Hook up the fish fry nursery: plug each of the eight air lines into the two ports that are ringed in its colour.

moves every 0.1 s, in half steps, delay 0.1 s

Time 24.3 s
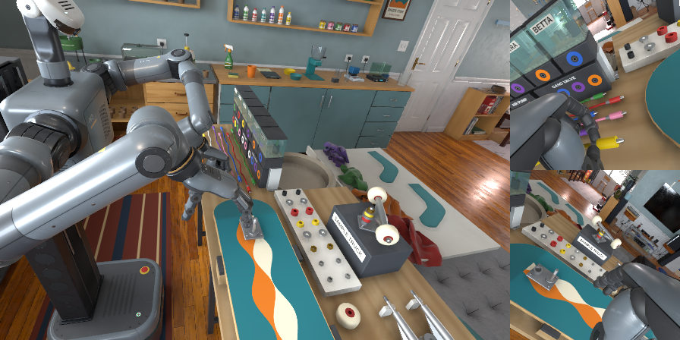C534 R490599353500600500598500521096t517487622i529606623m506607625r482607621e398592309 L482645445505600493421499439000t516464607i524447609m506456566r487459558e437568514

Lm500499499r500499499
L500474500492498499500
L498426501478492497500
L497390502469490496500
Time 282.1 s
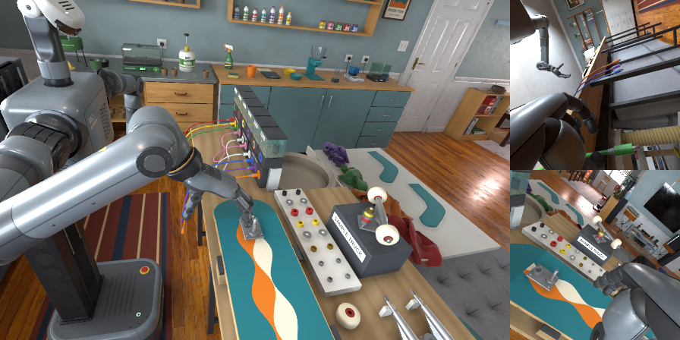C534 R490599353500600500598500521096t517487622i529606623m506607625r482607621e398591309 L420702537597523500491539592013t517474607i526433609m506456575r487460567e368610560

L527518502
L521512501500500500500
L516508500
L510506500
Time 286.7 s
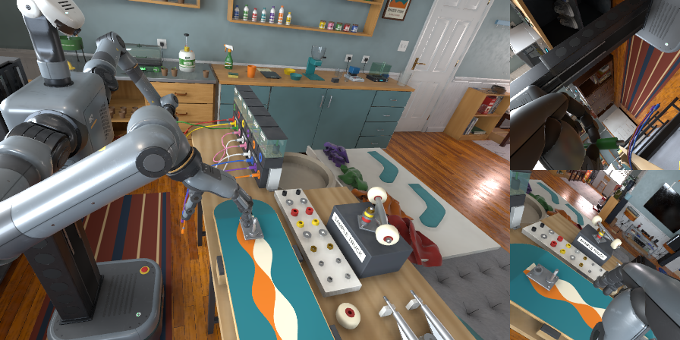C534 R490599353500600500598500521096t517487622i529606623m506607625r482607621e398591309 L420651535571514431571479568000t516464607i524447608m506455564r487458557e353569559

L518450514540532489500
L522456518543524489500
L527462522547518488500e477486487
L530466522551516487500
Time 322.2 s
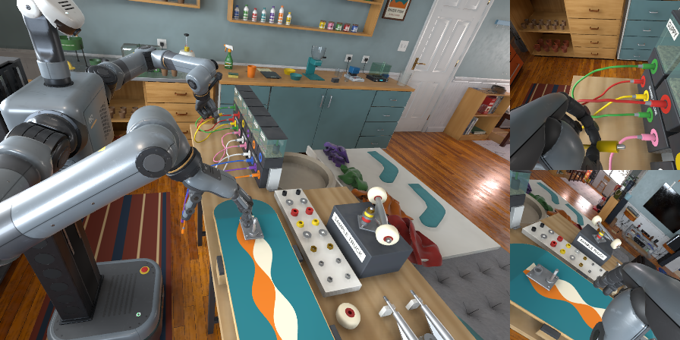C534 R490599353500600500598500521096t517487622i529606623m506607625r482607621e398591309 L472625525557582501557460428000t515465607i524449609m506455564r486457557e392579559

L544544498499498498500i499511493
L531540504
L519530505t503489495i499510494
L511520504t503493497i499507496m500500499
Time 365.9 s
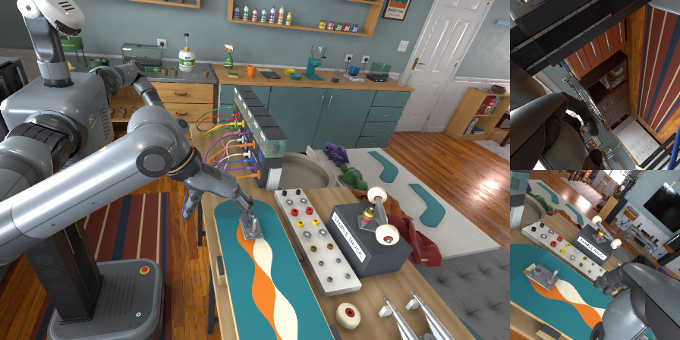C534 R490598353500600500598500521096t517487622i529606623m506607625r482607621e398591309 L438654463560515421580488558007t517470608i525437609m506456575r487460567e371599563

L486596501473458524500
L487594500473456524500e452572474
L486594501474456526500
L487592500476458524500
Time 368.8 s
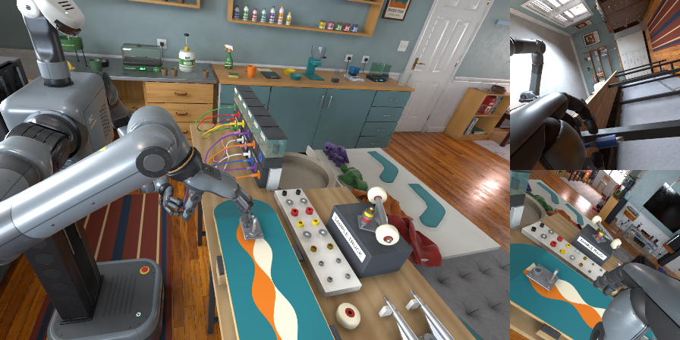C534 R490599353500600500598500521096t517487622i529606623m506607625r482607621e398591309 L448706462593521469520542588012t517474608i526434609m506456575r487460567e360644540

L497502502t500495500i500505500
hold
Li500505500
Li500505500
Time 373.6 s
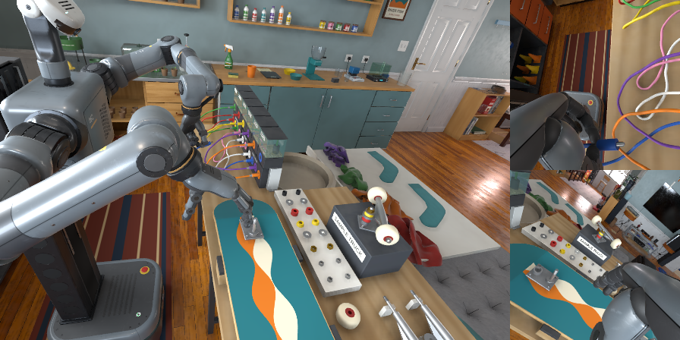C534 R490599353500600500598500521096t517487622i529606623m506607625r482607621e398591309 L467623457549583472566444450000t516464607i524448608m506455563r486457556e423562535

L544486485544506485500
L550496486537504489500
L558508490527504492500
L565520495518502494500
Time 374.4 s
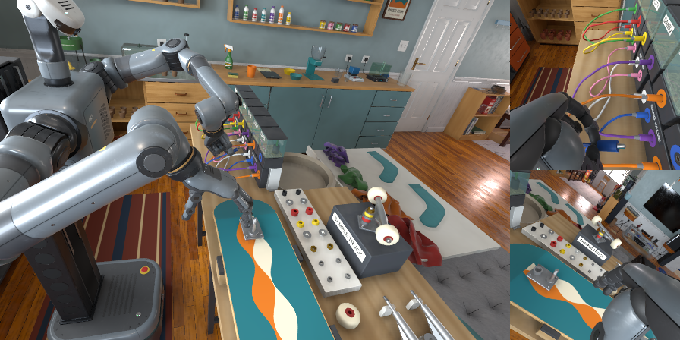C534 R490599353500600500598500521096t517487622i529606623m506607625r482607621e398591309 L493626454558582501558461428000t516464607i524448608m506455563r486457556e437559506

L544542504
L529538508497500500500
L518528506
L508518504499498498500
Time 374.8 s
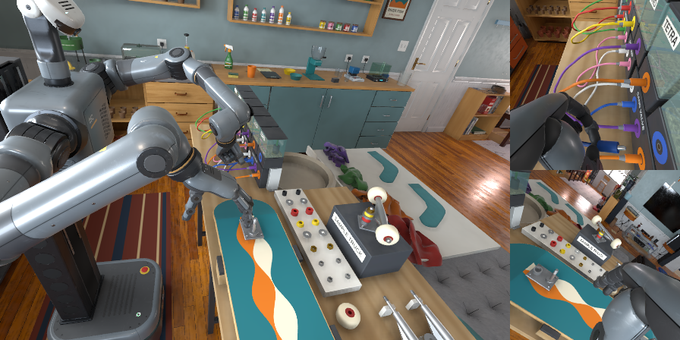C534 R490599353500600500598500521096t517487622i529606623m506607625r482607621e398591309 L501635455557582501558460429000t516464607i524448608m506455563r486457556e440565502

L503508500
hold
L500502500
hold
L504502502
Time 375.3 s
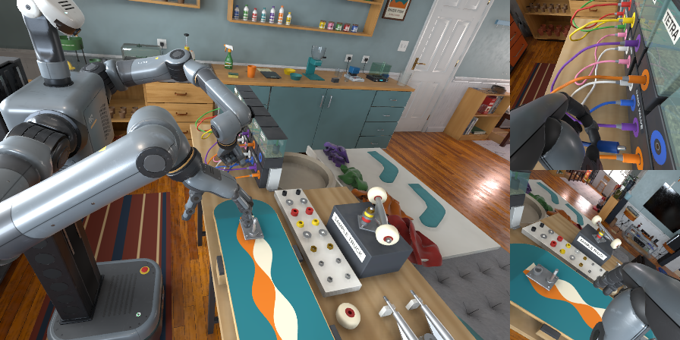C534 R490599353500600500598500521096t517487622i529606623m506607625r482607621e398591309 L502636455558581501558459429000t515464607i524448608m506455563r486457556e440566501

L519502505493492501500
L533502507487484500500
L533502507487484500500
L525500506492488499500
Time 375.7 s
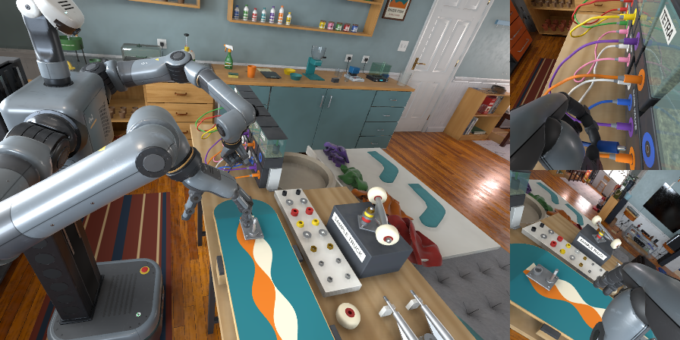C534 R490599353500600500598500521096t517487622i529606623m506607625r482607621e398591309 L506636456558582501562456435000t515464607i524448608m506455563r486457556e441568501

L517500505496494498500
L511502504
L510502503
L508500504
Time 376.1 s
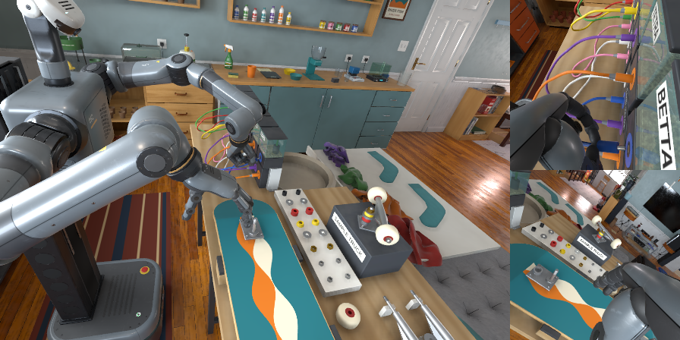C534 R490599353500600500598500521096t517487622i529606623m506607625r482607621e398591309 L510636457558581500565453440000t515464607i524448608m506455563r486457556e441570500

L505494503
L500486503
L500482503
L502482503
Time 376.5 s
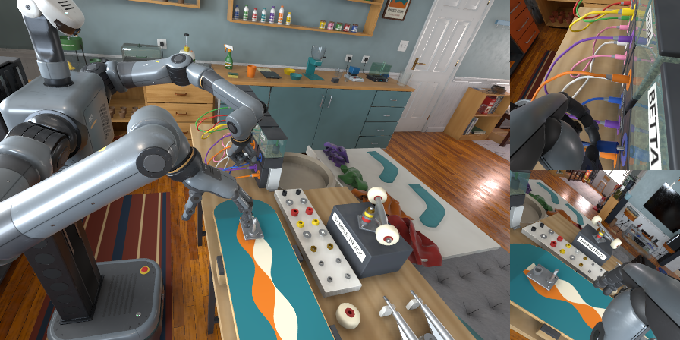C534 R490599353500600500598500521096t517487622i529606623m506607625r482607621e398591309 L511634457558581500565454440000t515464607i524448609m506455563r486457556e441569500

L504488502
L506492501
hold
hold
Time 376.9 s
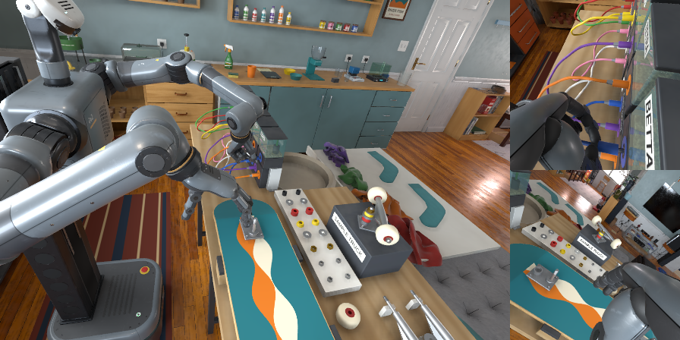C534 R490598353500600500598500521096t517487622i529606623m506607625r482607621e398591309 L511632458558582500566454440000t515463607i524447609m506455563r486457556e441568500

hold
L508494501
L514490502
L520492502
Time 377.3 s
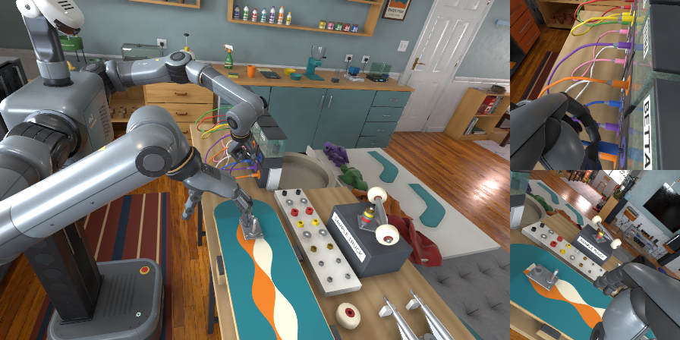C534 R490598353500600500598500521096t517487622i529606623m506607625r482607621e398591309 L511632458558582500566454440000t515463607i524447609m506455563r486457556e441568500

L524496501
L527502504
L527504504
L524502504
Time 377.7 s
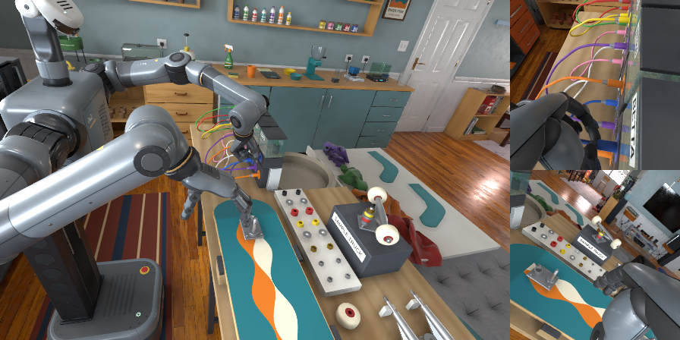C534 R490598353500600500598500521096t517487622i529606623m506607625r482607621e398591309 L513630457558582500566454440000t514461606i525445610m506455563r486457556e441568498

L522500505
L514500504
L502502503
L498502501
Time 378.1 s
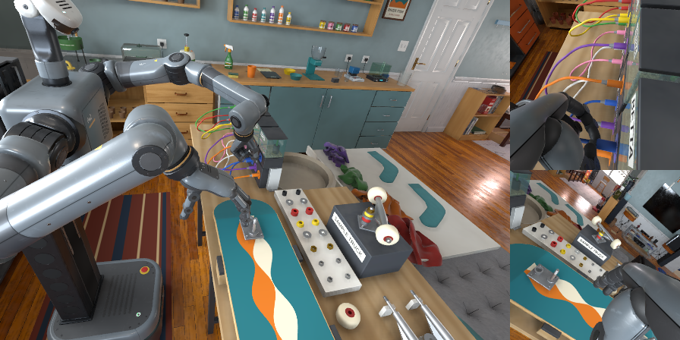C534 R489598353500600500598500521096t517487622i529606623m506607625r482607621e398591309 L513630458558582500566454440000t514460605i525445610m506455563r486457556e441568498

L494500499
L494500499
hold
Lt505491496i499514492
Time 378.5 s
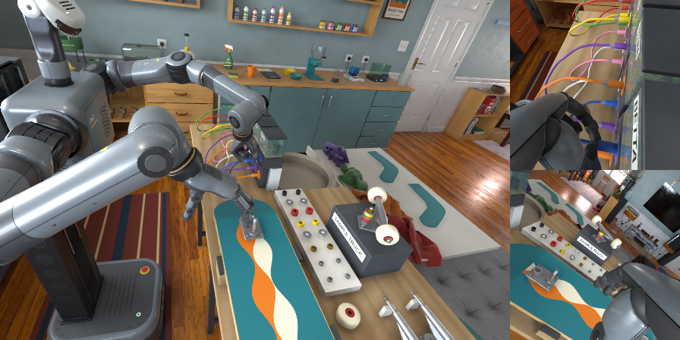C534 R491599353500600500598500521096t517487622i529606623m506607625r482607621e398591309 L513631458558581500565453440000t514462606i525446610m506455563r486457556e441568500

hold
Li499513492
L499500498t504498503i500504501m500500503r500501502
L502498499t501517514i501482512m500500506r500501505
L500494500t499533516i503468513m500501510r500502509
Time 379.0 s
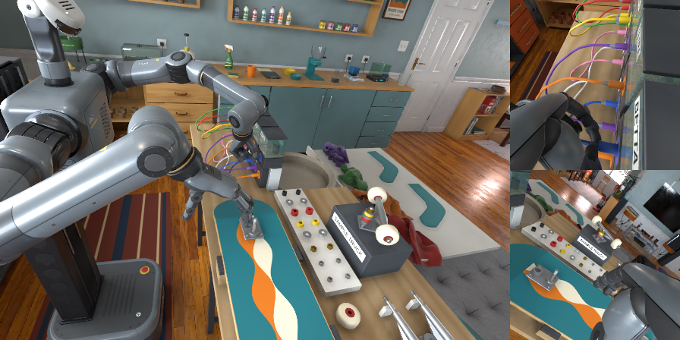C534 R490599353500600500598500521096t517487622i529606623m506607625r482607621e398591309 L512630458558581500565454440000t514462607i524447611m506455564r486458557e441568500

L498488504t500534512i503463510r500501509
L482478504t502521504i502478503m500500505r500501507
L467464503i501492500m500500503r500500503
L453454502
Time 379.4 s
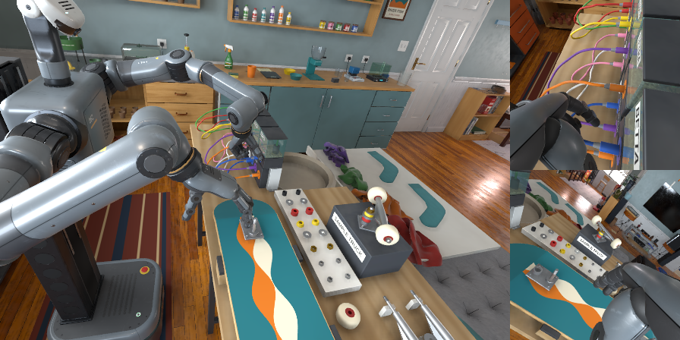C534 R491599353500600500598500521096t517487622i529606623m506607625r482607621e398591309 L511627458558581500565453440046t515495624i527410625m506456573r487460567e440565501

L444448501m500500501r500500499
L434444501
L426438500
L419434501e465450533
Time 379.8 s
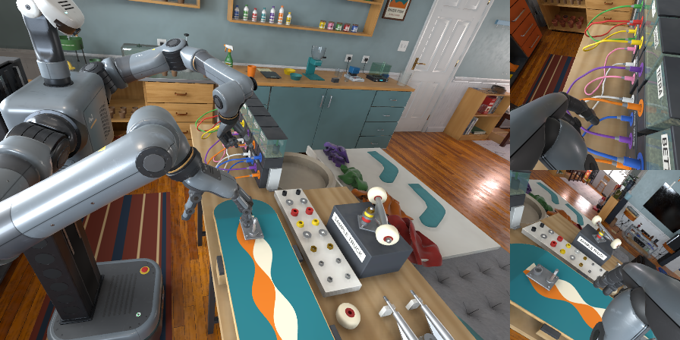C534 R490599353500600500598500521096t517487622i529606623m506607625r482607621e398591309 L499615458559581500565453440048t517498624i528409625m506456575r487460567e436558508

L414432502e462450530
L412430501e454440526
L411428504e445434521
L411428504e438432516
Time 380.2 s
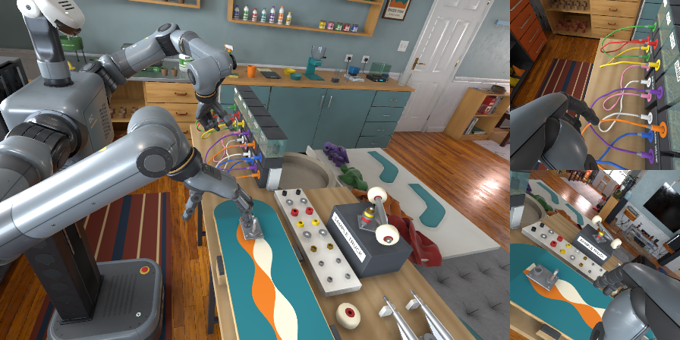C534 R490599353500600500598500521096t517487622i529606623m506607625r482607621e398591309 L481600459559581500565453440048t517498624i528409625m506456575r487460567e427547515

L414430504500498503500e441442516
L424436504e443448512
L436448503e449458507
L456464502
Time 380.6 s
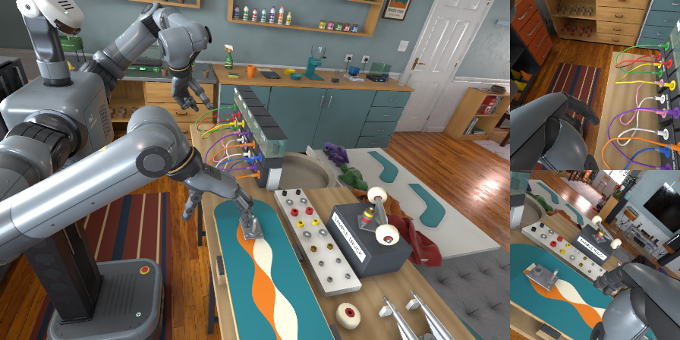C534 R490598353500600500598500521096t517487622i529606623m506607625r482607621e398591309 L462585460559581500565453441048t517498624i528409625m506456575r487460567e415534519

L474480500
L490492500
hold
hold
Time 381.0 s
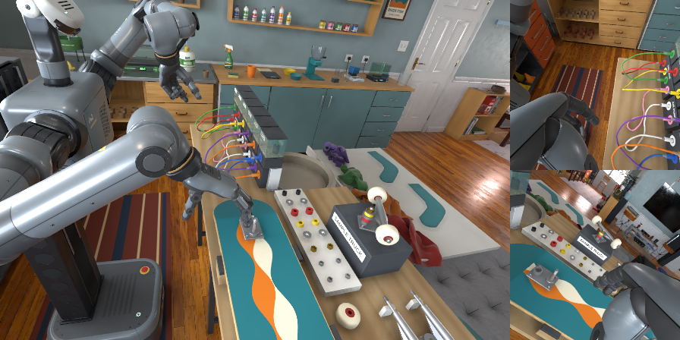C534 R490599353500600500598500521096t517487622i529606623m506607625r482607621e398591309 L455579460558581500566453441048t517498624i528409625m506456575r487460567e410531520

hold
hold
hold
hold
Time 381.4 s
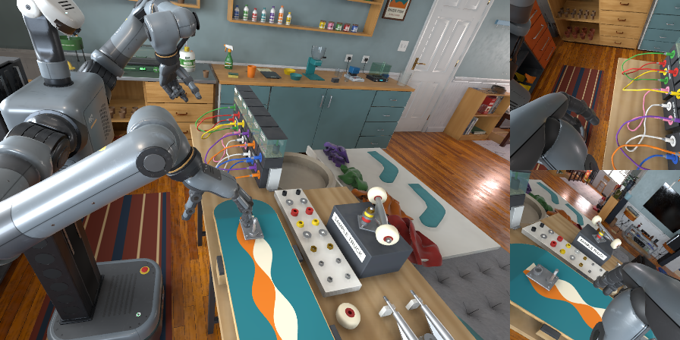C534 R490599353500600500598500521096t517487622i529606623m506607625r482607621e398591309 L455579460558581501566454441048t517498624i528409625m506456575r487460567e410531520

hold
hold
hold
hold
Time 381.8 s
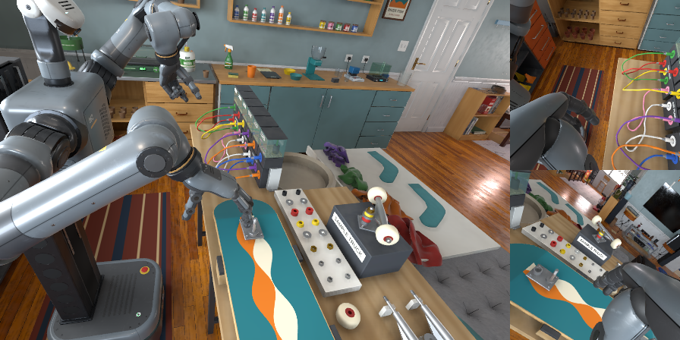C534 R490599353500600500598500521096t517487622i529606623m506607625r482607621e398591309 L455579460558582501566454441048t517498624i528409625m506456575r487460567e410531520

done
